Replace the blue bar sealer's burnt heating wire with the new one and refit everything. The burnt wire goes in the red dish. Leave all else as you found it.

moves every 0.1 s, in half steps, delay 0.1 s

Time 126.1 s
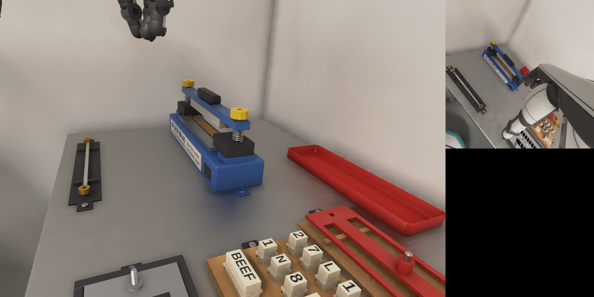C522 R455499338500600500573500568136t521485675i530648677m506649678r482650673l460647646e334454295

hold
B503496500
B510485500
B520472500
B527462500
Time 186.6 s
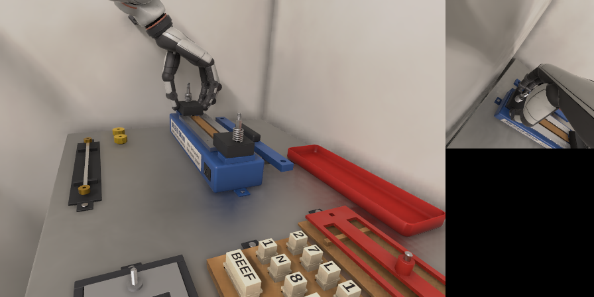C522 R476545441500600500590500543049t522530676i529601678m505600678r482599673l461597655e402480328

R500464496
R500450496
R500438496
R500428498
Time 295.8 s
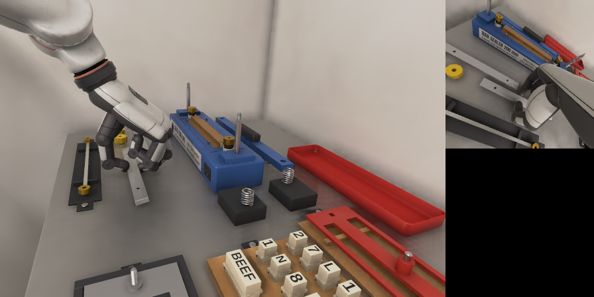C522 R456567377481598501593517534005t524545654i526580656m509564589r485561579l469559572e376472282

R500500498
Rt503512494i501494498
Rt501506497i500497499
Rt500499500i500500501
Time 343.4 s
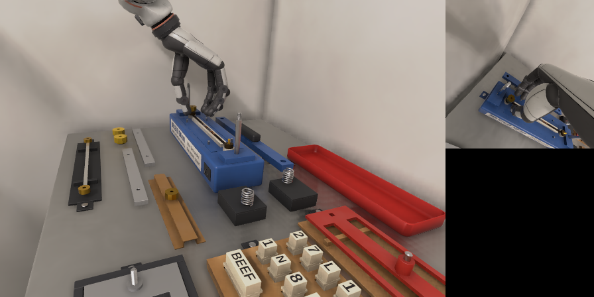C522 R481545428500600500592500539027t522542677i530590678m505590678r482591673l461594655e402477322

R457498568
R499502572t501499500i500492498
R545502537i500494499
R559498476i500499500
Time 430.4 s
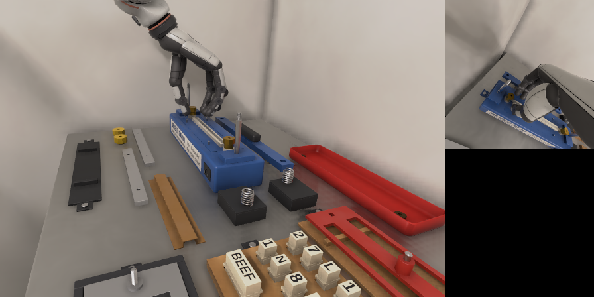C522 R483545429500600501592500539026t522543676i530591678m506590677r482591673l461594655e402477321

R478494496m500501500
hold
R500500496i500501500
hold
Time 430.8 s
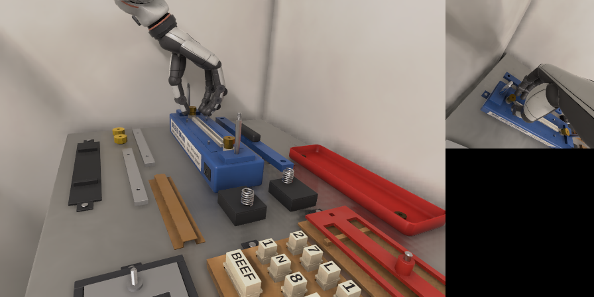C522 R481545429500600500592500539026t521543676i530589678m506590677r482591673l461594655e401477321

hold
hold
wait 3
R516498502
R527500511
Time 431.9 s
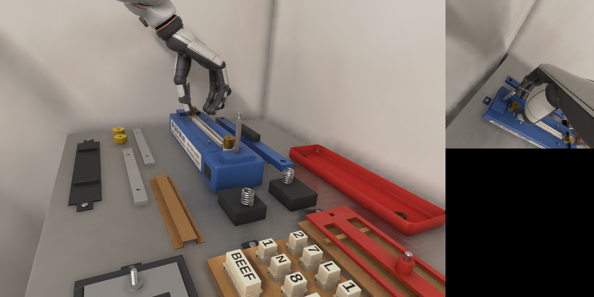C522 R482546436499600500592501539036t511533677i530590678m506590678r482591673l461594655e404480328

R467496444
R510498417t504502500i499490498r500495500l500495500
R546500444t499506499i499482497m500493498
R560498504t499509498i499486497m500496499
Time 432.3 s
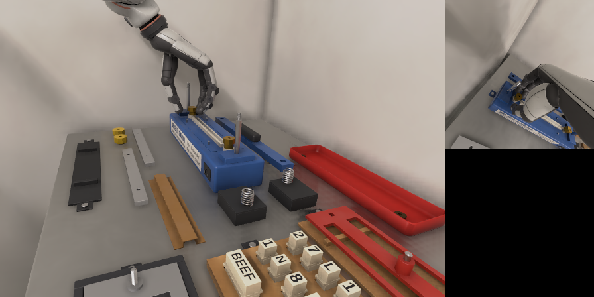C522 R477546430501600500592499539030t523544676i530599680m506592678r482590673l460593655e399476320

R528502557r500504500l501503500
R481500572t499494502i500502501m500501501
R441496544t507493502m500502501
R425498506t515496503
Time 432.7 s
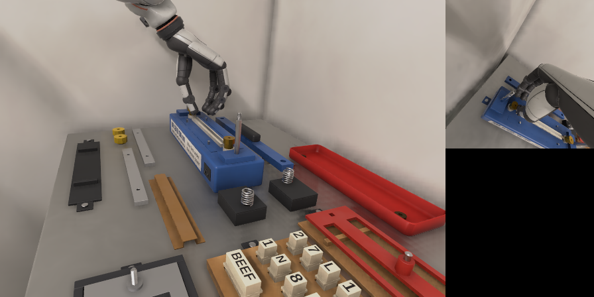C522 R483546436500600499592501539020t503546674i530586677m506589677r482590673l461592655e404480328

R462496454t515504500i500501500
R508500416t505502500
R544500442t502501500i499484497m500493498
R560496502i499487497m500498499
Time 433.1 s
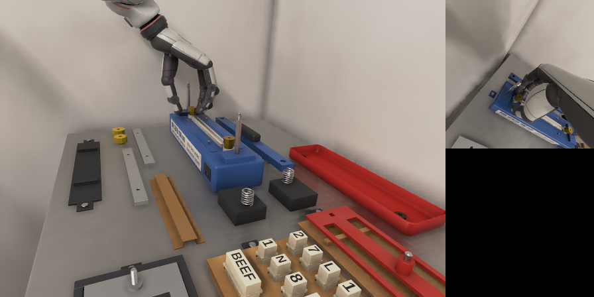C522 R476546430501600500592499539033t522542677i531600680m506592679r482591673l461593655e399476320

R529500555i500495499
R481502572i500501500
R441498544
R434496499t511512498
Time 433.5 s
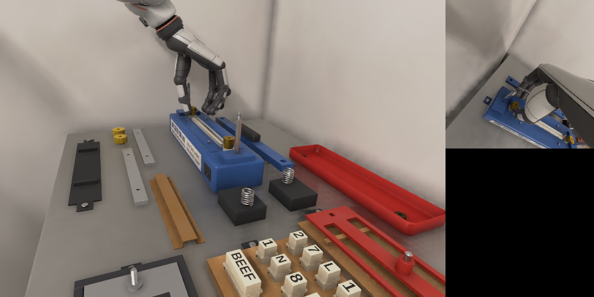C522 R482546437499600500592501539035t512532678i530588678m506590678r482591673l461593655e404480328

R468496442t508505499
R508500416i500490498
R544500446t499499500i499484497
R560496502t498498501i499487498
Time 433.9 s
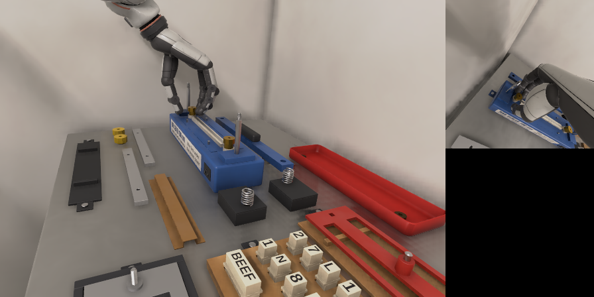C522 R476546430501600501592499539029t523545676i531599680m506591678r482591673l461593655e399476320

R529500555i499495499
R481500572i500501500
R441496544
R434496499t512512498
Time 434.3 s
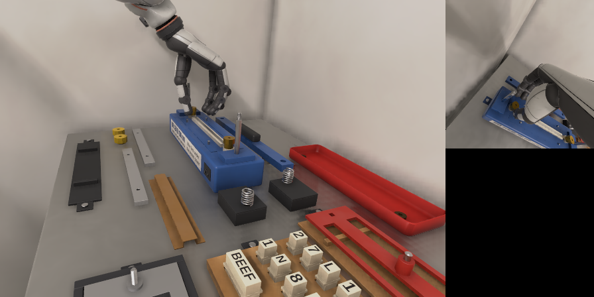C522 R482546436499600500592501539035t512532678i530588678m506590678r482591673l461593655e404480328

R468496442t508505499
R507498416t506501500i499490498
R544500446t499499500
R561498496t498498501i499487498
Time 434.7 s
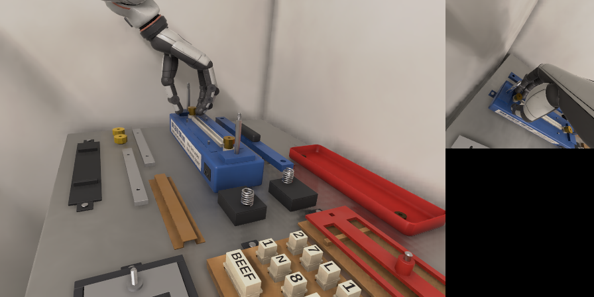C522 R476546430501600501592499539029t523545676i531599680m506591678r482591673l461593655e399476320

R529502513i500495499
R486498501i500501500
R477492494
hold
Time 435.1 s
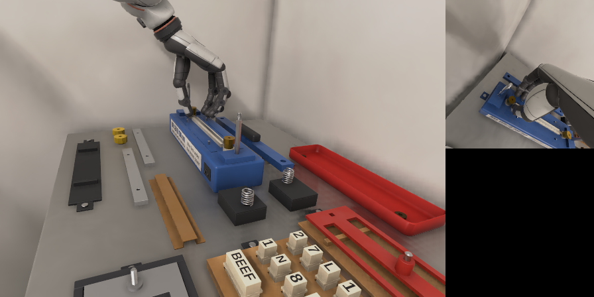C522 R482546430500600500592500539026t522543677i530588677m506592678r482591673l461593655e402477322

hold
hold
R498498498
hold
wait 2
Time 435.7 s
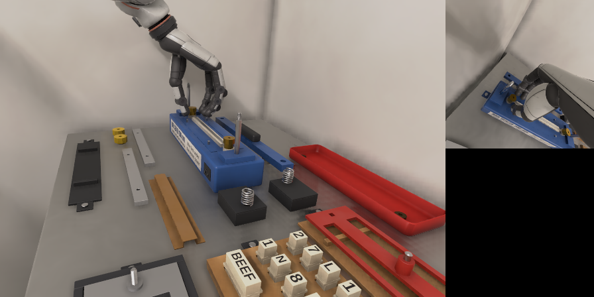C522 R481546430500600500592500539026t522542677i530590678m506590678r482591673l461593655e401477321

R499476494t500506499i500496500m500495500r500494500l500495500
R497456492
R492458481t500506500i500496500m500495500r500494500l500495500
R487478475i500496500m500495500r500494500l500495500
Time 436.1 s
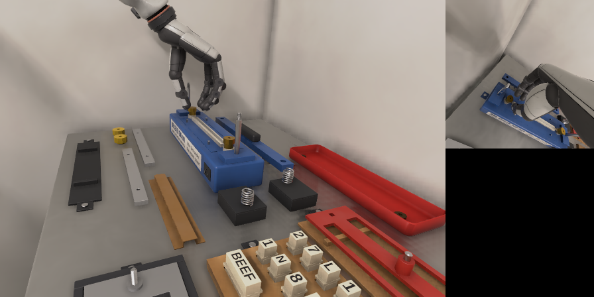C522 R480540429500600500592500539017t522547676i530587678m506586678r482586673l461589655e401477321

R490490479t500503500i500496500m500495500r500494500l500495500
Rt500504500i500495500m500495500r500494500l500495500
Rt500505500i500495500m500495500r500494500l500495500
Ri500495500m500495500r500494500l500495500
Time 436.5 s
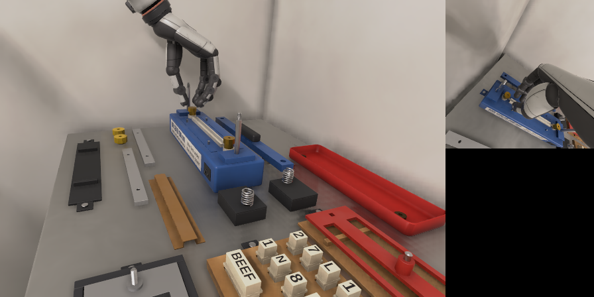C522 R479539426500600500592500539008t522552677i530581678m506580678r482579673l461583655e399475317

Rt499505500i500495500m500495500l500495500
Rm500496500
Rt499496502i500508503m500494496r500499499
Rt499472504i498531505m501484478r502488488l502495497
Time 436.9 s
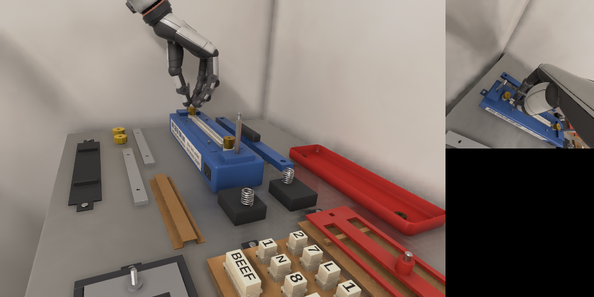C522 R479539426500600500592500539000t521557677i530576678m506574678r482574673l461577655e399475318

Rt500451503i497555502m503481451r504475460l511479479
Rt502449500i494554497m502492440r504481436l512474452
Rt502460496i494535495m502504455r501496442l508486442
Rt500473494i495519494r500507469l499500454
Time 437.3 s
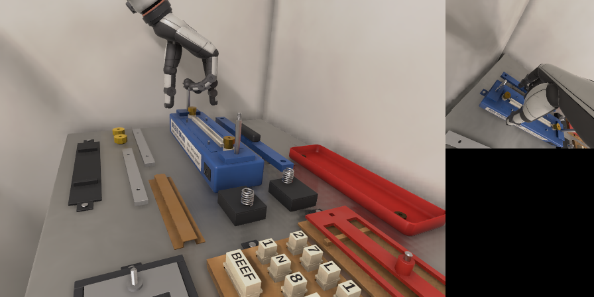C522 R479539426500600500592500539070t522505680i525636680m509556618r487548616l472552620e399475318

Rm500504493r499504490l499506479
Rl499502493
Ri500506498r500500497l500500497
Rt500499500r500501498
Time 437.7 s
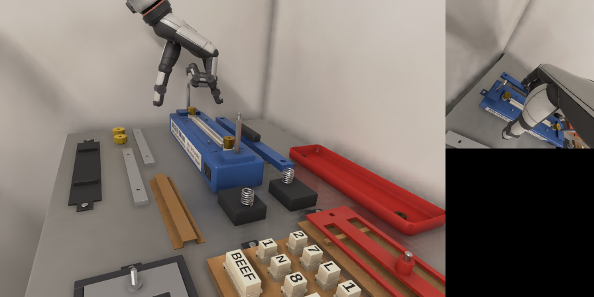C522 R479539426500600500592500539096t521485675i522642678m509562605r486555597l470556587e399475318

Rl500500499
R499498494t500509502i499498501r500502498
R494500479t500515502i499492501
R490500465t500516501i500489500
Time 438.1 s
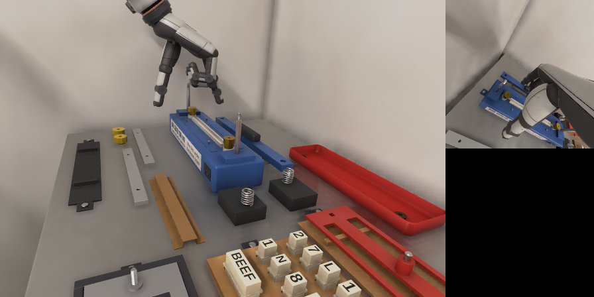C522 R479539425500600500592500539092t521489676i521643678m509562605r486556595l470555585e399475317

R486500456t500511500i500489500
R487500454t500510500i500490500
R487502454t500512500i500489500
R487502454t500511500i500490500
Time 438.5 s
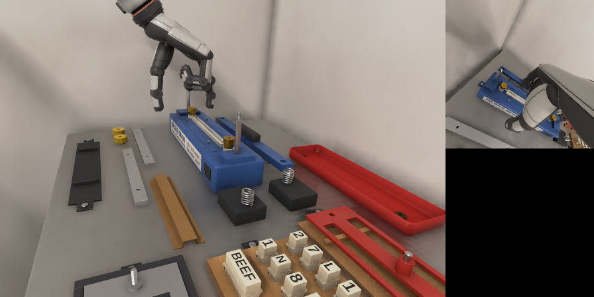C522 R476539416500600501592499539068t521506677i521628678m509562605r486557594l470555585e395473310

R487502454498498502500t500510500i500490500
R487502454t500508498i500489496
R487502452t500509494i500489491
R489502455500500500500t500509487i501489483
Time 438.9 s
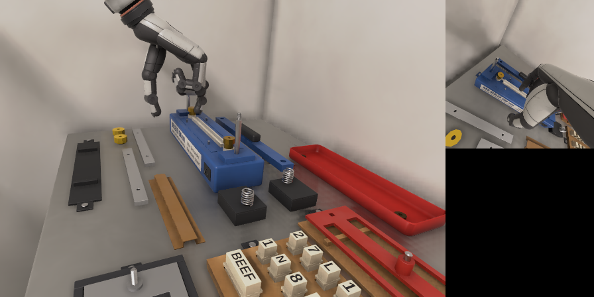C522 R473540407500600500592500540047t521519676i521612676m509562605r486557594l470555585e390471302

R489502455t501509484i502489482
R489502453t500503491i502490488
R491502453t501505490i502490495
R495502455t502510494i501494500
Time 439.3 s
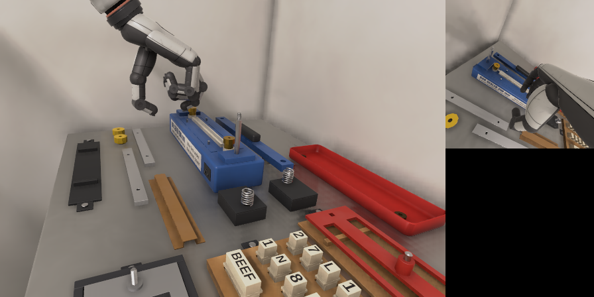C522 R470541397500600501592500540030t522529661i524598657m509562605r486557594l470555585e385471293

R499504454t502512495i501495500
R501504454t501509499
R503504454t499496501i500498499m500500499r500500499l500500499
R505502454498498500500t500499500i500499500m500500501r499500500l500500499
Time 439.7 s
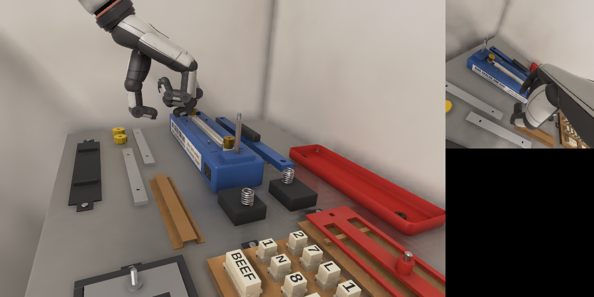C522 R470542387500600501592500540015t524541655i525592657m509562605r486557594l470555585e380471287

R509504455t500498499m500500501
R511504455t501504498i500496499m500500499r500501499
R511504455t501503500i500499500m500500499r500501500l500500501
R513504455t501503499i500498499l501500500
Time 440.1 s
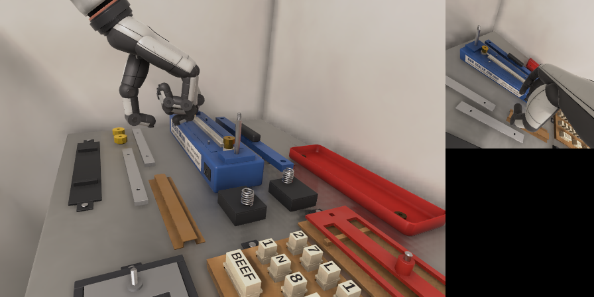C522 R472543377500600500591500541015t524539654i525590656m509562605r486557593l470556584e376472282

R513506455t500502500i500501500m500500501
R512504457t500501500
R513504455
R513504455
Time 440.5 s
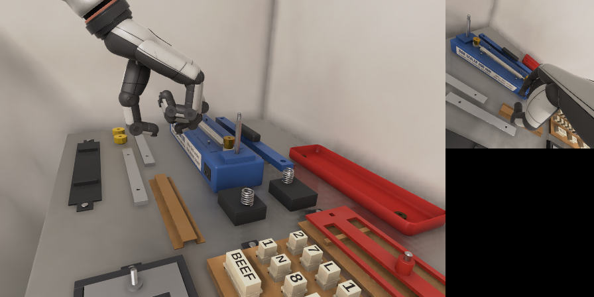C522 R474544368500600500591500541013t524542654i525591656m509562605r486557594l470556584e371473280

R513506455
R512504457
R512504457
R510506457
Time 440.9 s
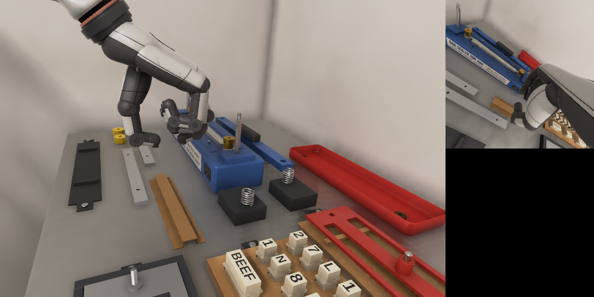C522 R477546358500600500591500541013t524542654i525591656m509562605r486557594l470556584e366474279

R510514461
R509524467
R506534477
R503540488
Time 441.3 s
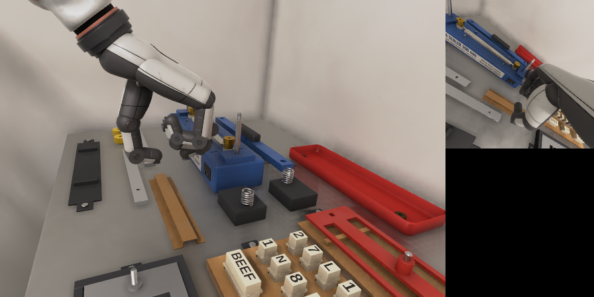C522 R479549350500600500591500541013t524542654i525591656m509562605r486557594l470556584e363475280

R500540496
R500534498
R500520500
hold
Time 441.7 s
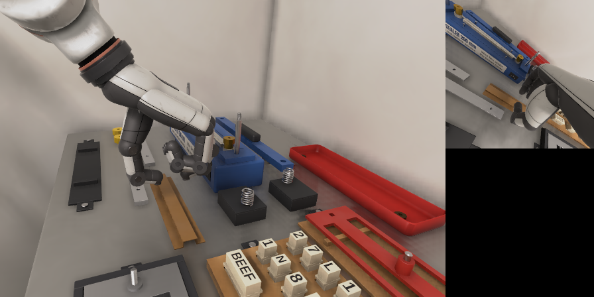C522 R480558349500600500591500541013t524542654i525591656m509562605r486557594l470556584e363474280

hold
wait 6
R500502500
R502502502
hold
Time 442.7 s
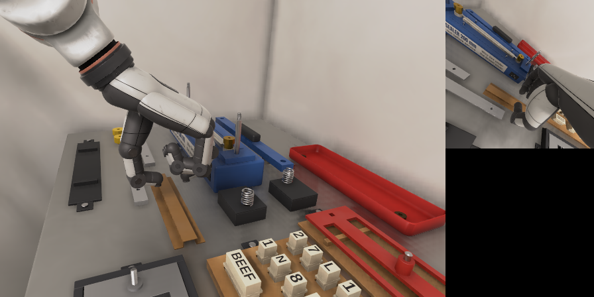C522 R480558349500600500591500541013t524542654i525591656m509562605r486557594l470556584e364474280

R500498500
hold
R500502498
R500520498502502500500
